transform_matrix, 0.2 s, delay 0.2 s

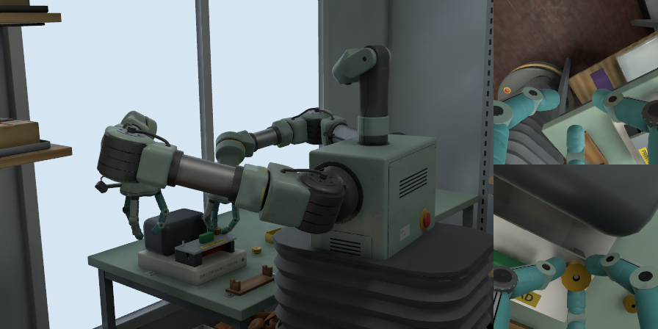R 559 -120 104, 20 5 -98, -13 -99 -8, 22, tips 0 -19 146, 18 8 147, -16 10 145. L 510 216 196, 0 0 -100, 99 -11 0, 36, tips 0 26 147, 22 -13 146, -22 -13 147. Base. Camera -576 1279 658, 58 -79 -20, -81 -59 -3
right matrix: 0.970 -0.134 0.203 0.559 -0.147 -0.988 0.047 -0.120 0.194 -0.076 -0.978 0.104; gripper: 0.022; thumb: 0.000 -0.019 0.146; index: 0.018 0.008 0.147; middle: -0.016 0.010 0.145
left matrix: 0.105 0.994 -0.003 0.510 0.994 -0.105 -0.003 0.216 -0.003 -0.003 -1.000 0.196; gripper: 0.036; thumb: 0.000 0.026 0.147; index: 0.022 -0.013 0.146; middle: -0.022 -0.013 0.147
base: 0.000 0.000 0.000

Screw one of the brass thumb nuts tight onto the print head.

right matrix: 0.278 -0.939 0.201 0.558 -0.961 -0.274 0.046 -0.120 0.012 -0.206 -0.978 0.103; gripper: 0.007; thumb: 0.000 -0.011 0.143; index: 0.003 0.003 0.140; middle: -0.009 0.004 0.142
left matrix: 0.105 0.994 -0.003 0.510 0.994 -0.105 -0.003 0.216 -0.004 -0.003 -1.000 0.196; gripper: 0.035; middle: -0.023 -0.013 0.147
